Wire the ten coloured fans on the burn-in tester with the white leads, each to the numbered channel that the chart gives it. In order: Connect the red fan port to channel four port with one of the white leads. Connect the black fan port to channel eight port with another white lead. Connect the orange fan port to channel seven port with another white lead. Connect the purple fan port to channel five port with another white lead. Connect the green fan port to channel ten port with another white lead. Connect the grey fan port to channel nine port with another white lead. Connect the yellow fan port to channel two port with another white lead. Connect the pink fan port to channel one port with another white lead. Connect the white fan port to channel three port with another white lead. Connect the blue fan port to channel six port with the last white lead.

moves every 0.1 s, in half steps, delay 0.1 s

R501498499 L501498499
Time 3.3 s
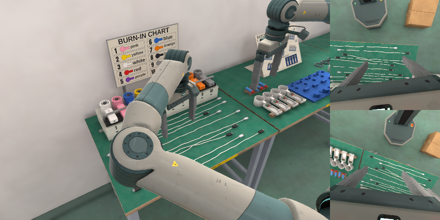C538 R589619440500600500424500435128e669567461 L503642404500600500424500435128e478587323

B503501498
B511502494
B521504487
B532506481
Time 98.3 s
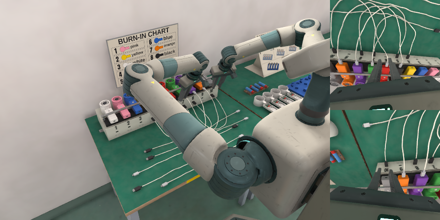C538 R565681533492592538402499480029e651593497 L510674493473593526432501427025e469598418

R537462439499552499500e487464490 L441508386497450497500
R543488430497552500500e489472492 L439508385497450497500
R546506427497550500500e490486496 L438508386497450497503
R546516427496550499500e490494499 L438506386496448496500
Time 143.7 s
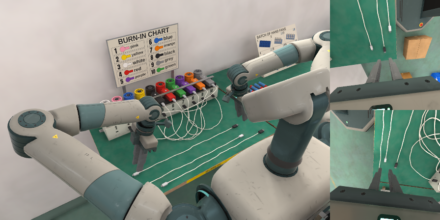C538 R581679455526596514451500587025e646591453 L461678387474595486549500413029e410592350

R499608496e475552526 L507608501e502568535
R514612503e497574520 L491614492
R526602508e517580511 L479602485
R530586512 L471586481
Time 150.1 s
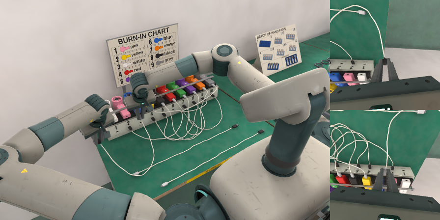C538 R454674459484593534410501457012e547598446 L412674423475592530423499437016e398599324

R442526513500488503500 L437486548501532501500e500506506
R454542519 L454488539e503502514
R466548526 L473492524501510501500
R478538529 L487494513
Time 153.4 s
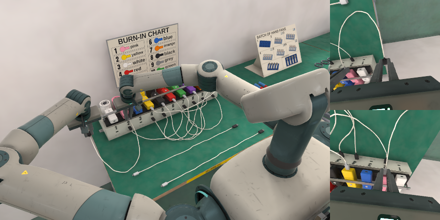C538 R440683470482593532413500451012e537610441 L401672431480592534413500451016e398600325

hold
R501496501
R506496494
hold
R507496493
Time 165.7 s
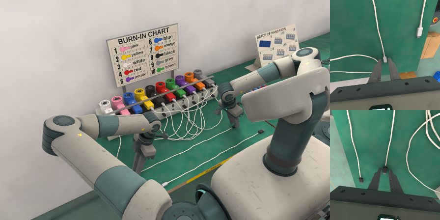C538 R582709476532593518451500587028e638610460 L453708404467593482548500412023e416610366

L500510497
R500502497
R500500497500500500472 L501500499500500500477
hold
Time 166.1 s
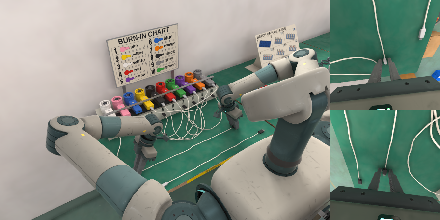C538 R582711476533592519450500587028e636612461 L453711404465592481548500412023e417612368

hold
hold
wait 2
R498478493 L503478497
R497454492 L507456496
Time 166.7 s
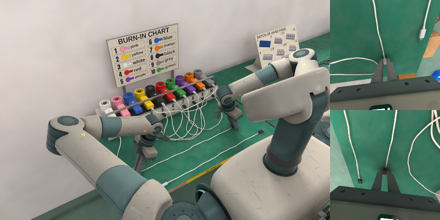C538 R582711476534592519450500587016e636612461 L453711404466592481548500412012e417612368

R493424487500492500500e506458491 L510426498501508499500e503450494
R487402487500484500500e506446489 L514404503500516500500e507432493
R473386488500474500500e500436489 L510386513500526500500
R462380491501468499500e490436490 L505378521500532500500
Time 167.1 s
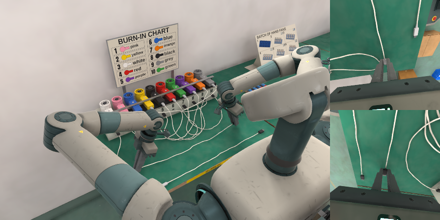C538 R581700474532592521446500584016e638604459 L455700404465592483544500410012e418603366

R450398491501468499500e476444496 L489394528500540500500
R440422492501470499500 L475418534500544500500
R436450491499474499500 L464444537499548501500
R433466494500476500500 L458462537500548500500
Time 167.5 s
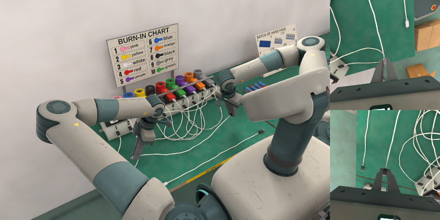C538 R575686473529592526434500575016e636597458 L454685408463592490527500404012e418594363

R429478495500476500500 L457472536500548500500
R421484495500472500500 L459480533501548501500
R401486493500464500500e418486512 L464484529501542501500
R378488493500458500500e401484513 L466488526501538501500
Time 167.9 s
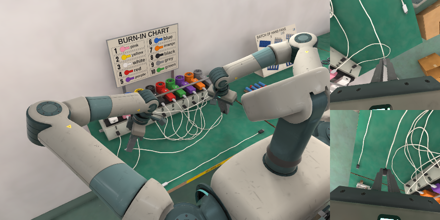C538 R562682473525592530423500563016e624594460 L447680415461592501498500400012e414592357

R363488492500452503500e393486510 L469490523500534500500
R354488492500450503500 L471492522500532500500
R353486491500448503500 L471492522500532500500
R354486492501448501500 L472492520501532501500
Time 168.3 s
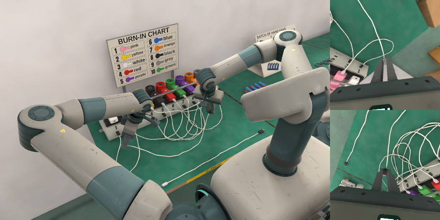C538 R544680472518592534411501545016e612592461 L442679418462592507481500402012e412592354

R354486492501448501500 L472490520501532501500
R351486492501448501500 L473490522501532501500
R351488492500448503500e401502490 L473490522500530500500
R353488491499448501500 L472490523500530500500
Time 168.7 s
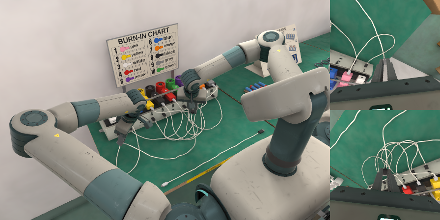C538 R521678471508592538402500519016e595591461 L438678422463592514464500407012e410593350

R354488492500448503500 L472490523500530500500
R354486492501448501500 L472490523501532499500
R354486492501448501500 L473490522503532500500
R356486493501450501500 L473492522501532501500
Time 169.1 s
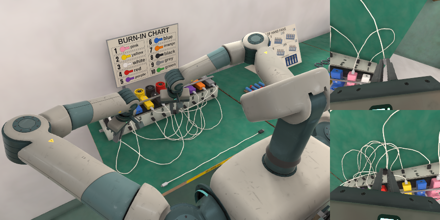C538 R494676470496592538401500487016e577592458 L433676426467592520447500415012e407594344

R364488493500452503500 L471490522501532501500e488504478
R377490495500456503500 L469490526500536500500
R404492496500466503500 L465488530500540500500
R431496497501474501500 L462486533500546500500
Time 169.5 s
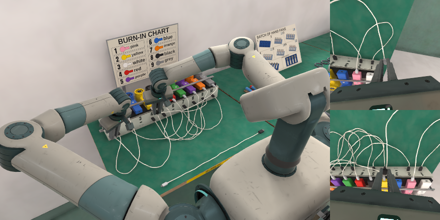C538 R475675469487593535406500465016e567595456 L428675429470592526435500424012e405594341

R450504499501482501500 L458486535501550501500
R458516501501484501500 L457486536501548501500
R460548503 L458486535501536501500
R463584506 L462488533
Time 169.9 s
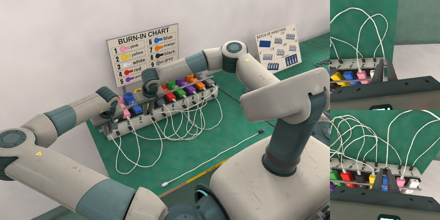C538 R465676468483592534411500454016e560597454 L422674435478592532418500443012e403596336

R473610510 L473490524
R483618512501498501500
R490606513 L496494507
R493584516 L500496503
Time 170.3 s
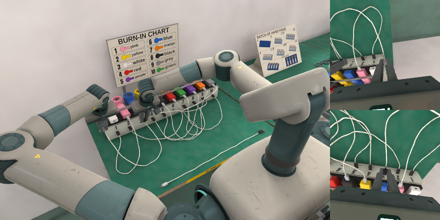C538 R459690470482593533413500451016e555607453 L416673439481592534413500451012e402598336

R492554520 L500496503
R489528523 L499498504
R490508519
hold
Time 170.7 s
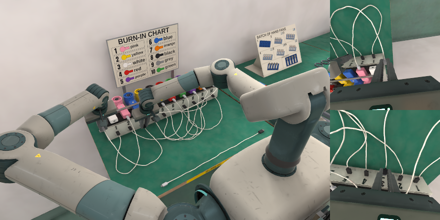C538 R457701473481592534413500451016e552615453 L416672440480592534413500451012e402598336

R500498506
L503496500
R501498501
hold
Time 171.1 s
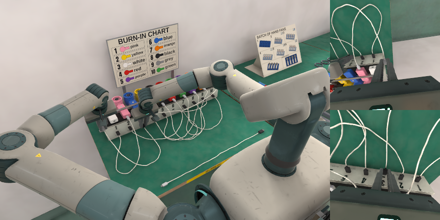C538 R457702474481592534413500451016e552616452 L416672440480592534413500451012e402598337

hold
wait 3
R506496500
L506496500
hold
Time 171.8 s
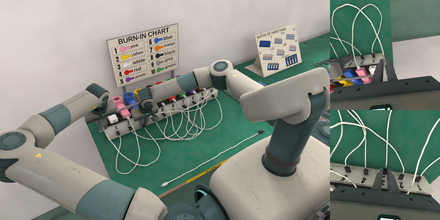C538 R457702474481592534413500451016e552616452 L416672440480592534413500451012e402598337

hold
hold
hold
R503498503
R500498506
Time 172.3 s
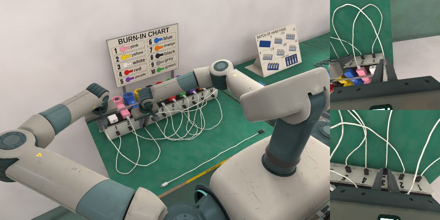C538 R457702475481592534413500451016e552616452 L416672440480592534413500451012e402598337

R499498510
R497498511
R495498514
R492498517
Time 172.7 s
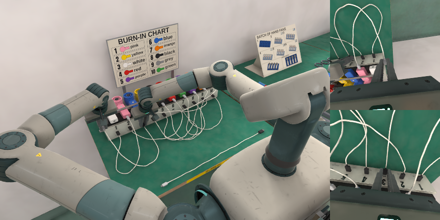C538 R456702476481592534413500451016e552616452 L416672440480592534413500451012e402598337

R490498519
R490498521
R492498520
hold
